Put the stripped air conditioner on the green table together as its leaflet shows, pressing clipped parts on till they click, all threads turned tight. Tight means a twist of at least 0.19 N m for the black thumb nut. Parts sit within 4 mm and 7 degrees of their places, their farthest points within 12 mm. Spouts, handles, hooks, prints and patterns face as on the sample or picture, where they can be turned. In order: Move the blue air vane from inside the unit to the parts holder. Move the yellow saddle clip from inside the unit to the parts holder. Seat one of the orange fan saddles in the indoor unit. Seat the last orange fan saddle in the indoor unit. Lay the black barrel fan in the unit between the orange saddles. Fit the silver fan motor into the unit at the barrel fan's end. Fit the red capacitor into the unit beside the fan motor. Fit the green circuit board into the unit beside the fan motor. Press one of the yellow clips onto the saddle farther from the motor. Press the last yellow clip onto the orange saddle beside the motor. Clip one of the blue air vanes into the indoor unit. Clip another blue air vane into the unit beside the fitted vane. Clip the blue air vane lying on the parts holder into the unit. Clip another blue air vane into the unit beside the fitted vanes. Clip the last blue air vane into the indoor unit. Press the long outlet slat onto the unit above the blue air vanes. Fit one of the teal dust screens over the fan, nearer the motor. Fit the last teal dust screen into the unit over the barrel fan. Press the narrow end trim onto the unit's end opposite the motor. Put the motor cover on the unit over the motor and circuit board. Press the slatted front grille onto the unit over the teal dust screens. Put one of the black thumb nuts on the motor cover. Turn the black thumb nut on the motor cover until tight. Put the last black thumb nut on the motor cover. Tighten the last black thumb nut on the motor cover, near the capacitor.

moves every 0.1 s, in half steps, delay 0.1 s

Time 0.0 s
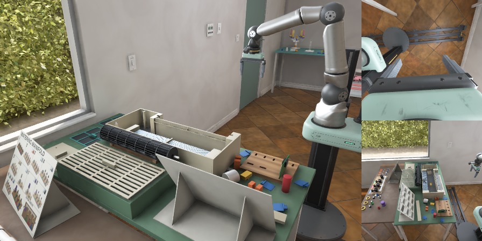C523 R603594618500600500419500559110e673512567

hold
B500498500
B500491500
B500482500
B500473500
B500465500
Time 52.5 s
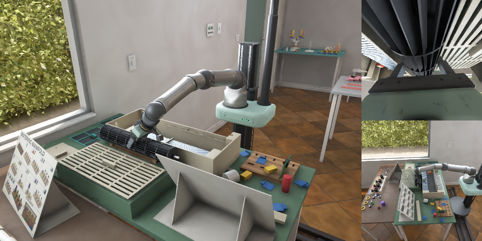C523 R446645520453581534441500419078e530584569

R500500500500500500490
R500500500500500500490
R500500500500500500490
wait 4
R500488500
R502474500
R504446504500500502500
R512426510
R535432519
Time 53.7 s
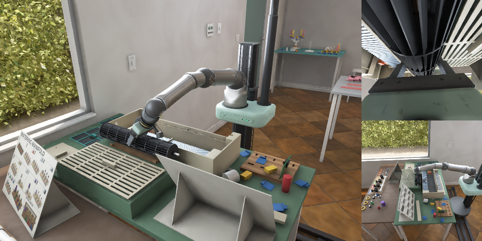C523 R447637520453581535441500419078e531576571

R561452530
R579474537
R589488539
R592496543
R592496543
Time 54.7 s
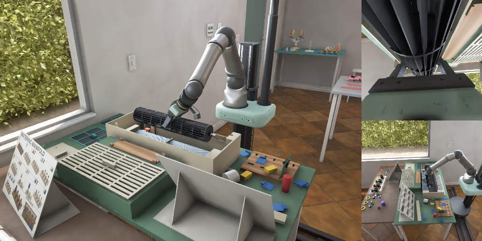C523 R491631542452581534441499419078e560533586

R533574515
R514574507
R506554502
R502530502
R500512500
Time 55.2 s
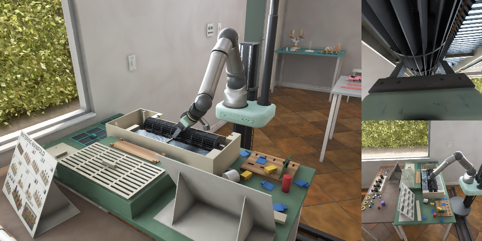C523 R498648545453581535441500419078e559538580

hold
hold
hold
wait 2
R500508500
R500520500
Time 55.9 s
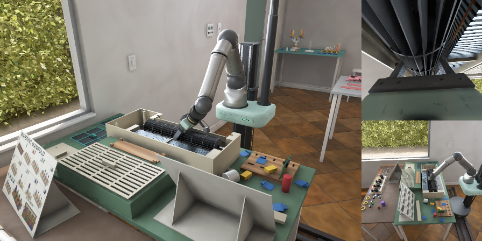C523 R498650545453581534441500419078e559539580

R500526500
R502524500
R502522500
R502518500
R500514500
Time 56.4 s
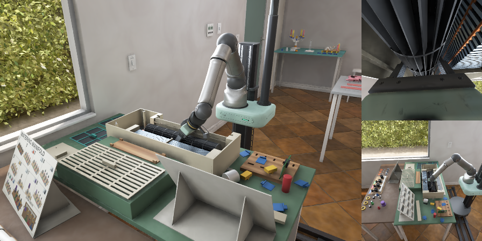C523 R498657545453581534441500419078e558543576

R500514500502500502500
R500514500
R502510500
R500504500
hold
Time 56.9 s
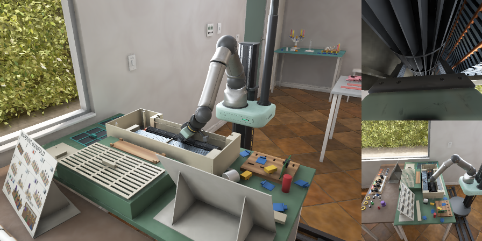C523 R498660545453581535441500419078e558545575

hold
R500502500500500500510
R500500500500500500507
hold
hold
hold
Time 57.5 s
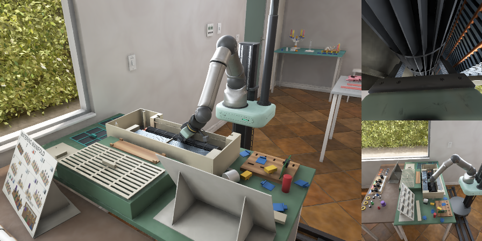C523 R498660545453581535441500419085e557545575

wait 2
R500488500
R500472500
R500448502
R500428500500502500500
R502412496
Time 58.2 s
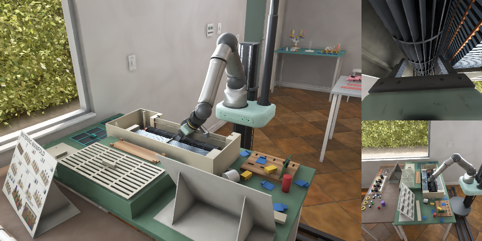C523 R498652545453581535441500419085e559539580

R508406488496506502500
R525418467484520503500
R544436444474534505500
R553450430470540505500
R557458424468542505500
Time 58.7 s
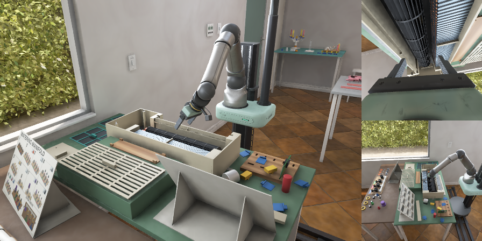C523 R505630536456584531427487433085e565532586

R559468422466544505500
R561480418466546505497
R563492416468546503500
R563502416470546501500
R561504416470546501500
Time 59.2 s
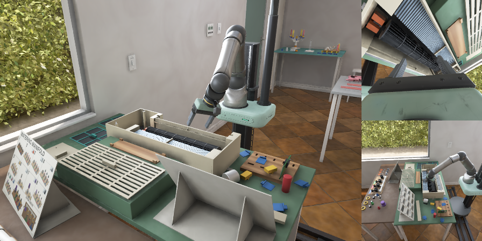C523 R522624513464591520408469477082e571536579

R561502416470548499496
R563502416470548497500
R563502416470548497500
R563504418472548497500
R561512422472550495500
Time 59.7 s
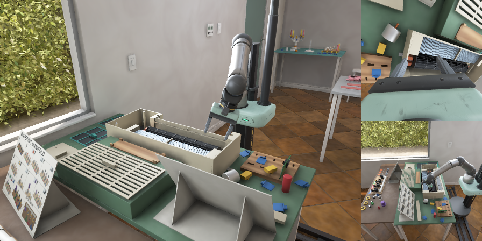C523 R539624489472596509409471530078e577546568

R548536436472554491500
R534560453474554489500
R519580471476552489500
R511588484476548491500
R502574494482538491500
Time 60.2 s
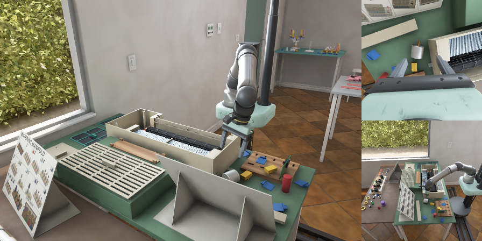C523 R550639476482598497435491576078e579555562

R502554500488526494500
R500530500492514498500
R500510500
hold
hold
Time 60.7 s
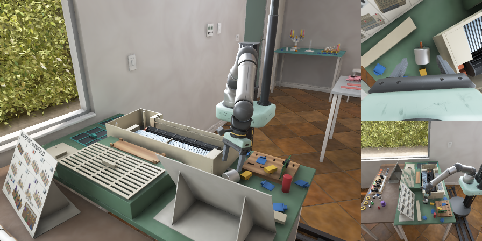C523 R550650475484598491449500586078e579556561

hold
R500500500
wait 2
R500508500
R502520502500502498500
R502538502
R500552502
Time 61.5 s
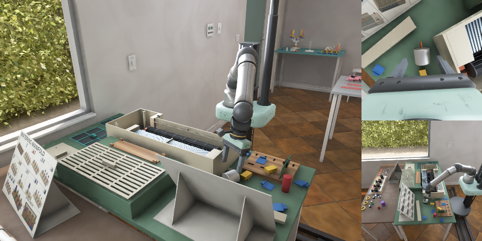C523 R550653475485598491450500586078e579558560

R500556500
R502548500
R502536502
R500522500
R500510500
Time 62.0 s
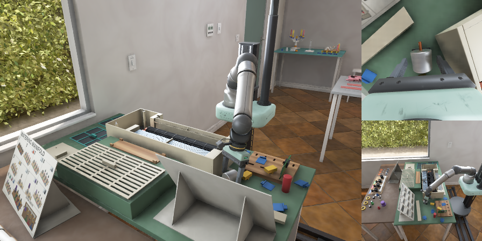C523 R550665476485598491450500586078e579564557

hold
hold
R500500500500500500460
R500500500500500500460
R500500500500500500460
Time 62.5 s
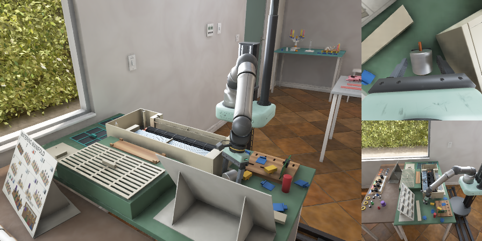C523 R550666476485599491450500587054e579564557

R500500500500500500490
R500500500500500500490
R500500500500500500490
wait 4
R500486500
R500470500
R500442500500494500500
R500418500500488500500
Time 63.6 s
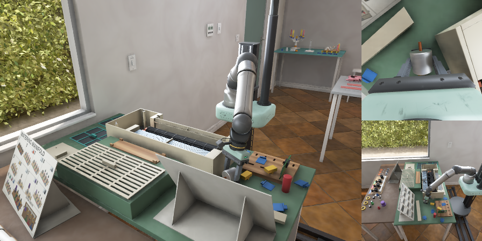C523 R550660476485599491448500586054e579561559

R498398500502480500500
R496394502504472498500
R485396513504466498500
R471406529504462498500
R452430548502462498500
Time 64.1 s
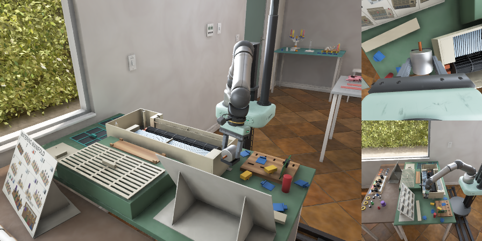C523 R547633479489599491426498568054e574547568

R436458564502466498500
R427480571502470498500
R425494573502472498500
R425498575502474498500
R425498575502474498500
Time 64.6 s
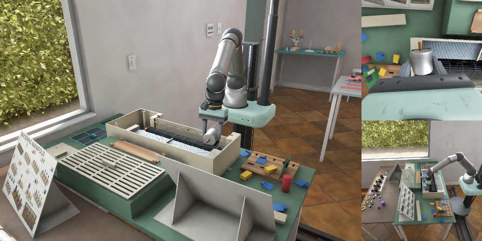C523 R527627499494599490410499543054e562535582

R425498575502474498500
R425498573502474500500
R425496575502474500500
R427498575502472498500
R425498575500474498500
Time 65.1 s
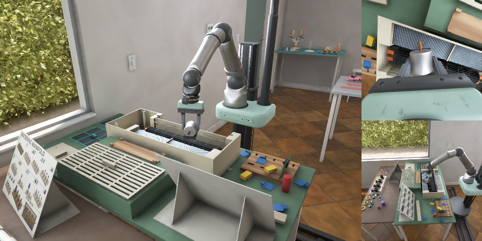C523 R506628520498600490402500518054e551531595

R425498573500474498500
R425498573500474500500
R425498575500474500500
R425496575500472498500
R425496573500474498500
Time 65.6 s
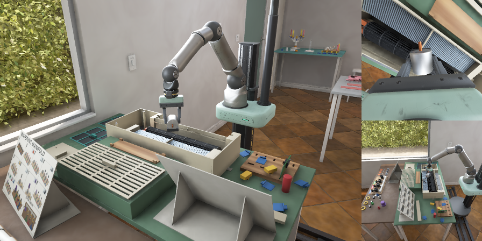C523 R485628541502599490400501492054e541530606

R425498573498474500500
R425498575498474500500
R425498575500474500500
R425498575500472498500
R425498575498472498500
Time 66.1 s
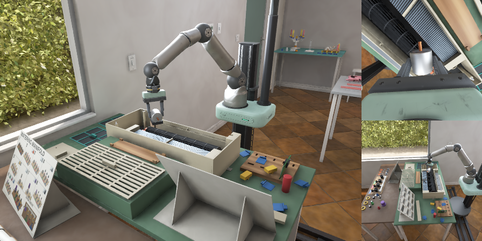C523 R465628562506599490406502467054e529534616

R423498575496474500500
R427500573498474500500
R427506571498472500500
R431528568496466498500
R444550560496462498500
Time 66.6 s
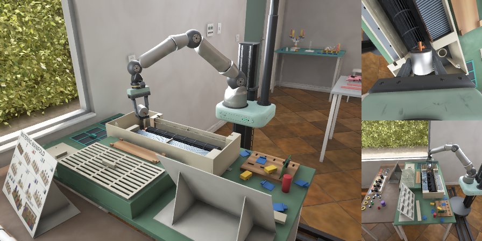C523 R444631582510599490419502441054e516544625

R463574539496462500500
R481586519496464500500
R494576506496472500500
R500556502498482500500
R502528500498490500500
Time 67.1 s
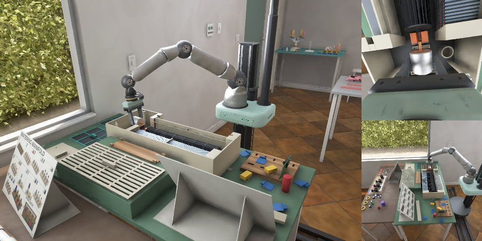C523 R439651588514599490439501420054e506557628

R500508500
R500498500
hold
hold
R502498500500498498500
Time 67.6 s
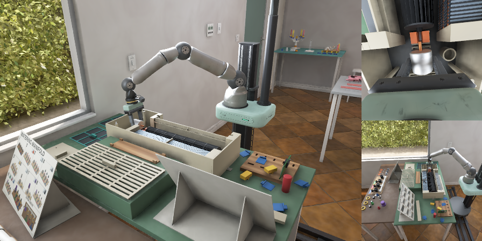C523 R439653588514598490441500419054e505557628

hold
R500498500500500500500
hold
hold
R498506502
R498518502500502500500
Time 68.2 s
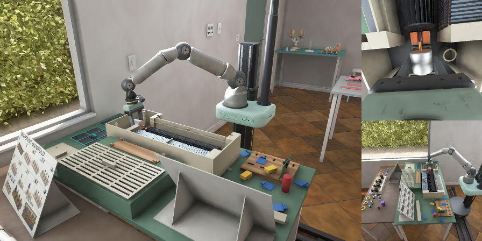C523 R439653588515598490441500419054e505558628

R498524502
R500522500
R500518500
R500516500
R500514502
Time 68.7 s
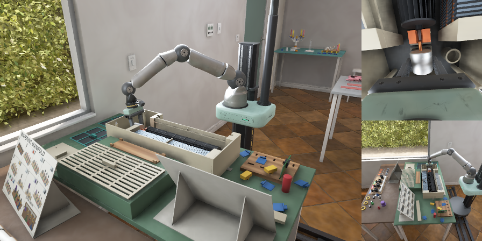C523 R438660588515598490441500420054e503561628

R500510502
hold
R500504500500500500500
hold
hold
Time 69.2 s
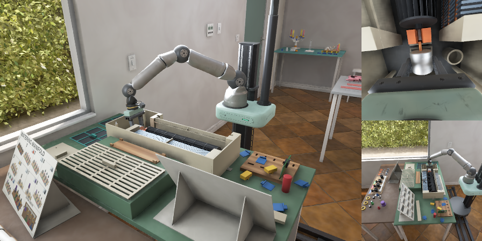C523 R439661588514598489440500420054e503562628

R500502500500500498513
R500498500
hold
hold
R500500500
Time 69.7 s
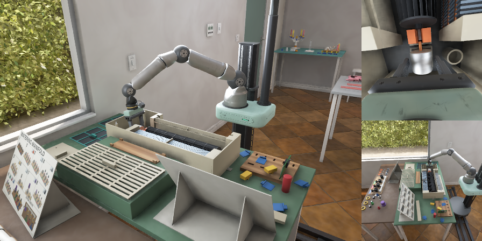C523 R438661588515598489440500420067e503562628

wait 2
R500488500
R500472500
R500448500
R502430500500502500500
R510416492500510500500
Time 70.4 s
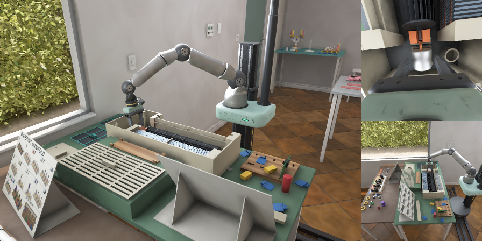C523 R438652588515598489440500420067e506557629

R523414483500516500500
R545432464500514500500
R568458448502514500497
R580482439502514500500
R584494437500512500497
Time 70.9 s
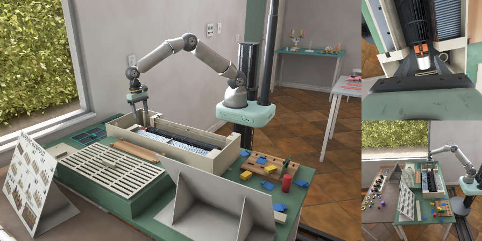C523 R451635579512599488430500428064e518541625

R584498437500510500500
R584498437500508500500
R584500437500510500500
R584500437500510500495
R582500437500510500500
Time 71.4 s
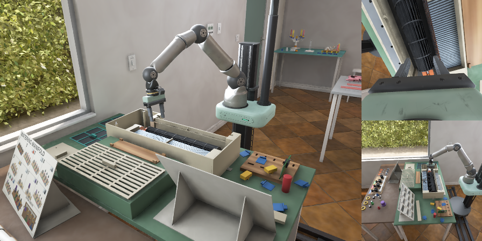C523 R474635561511599487423500436056e530532619

R582500437500510500500
R584500437500510498500
R584500439500510498497
R582498439500510500500
R584498437500510500500
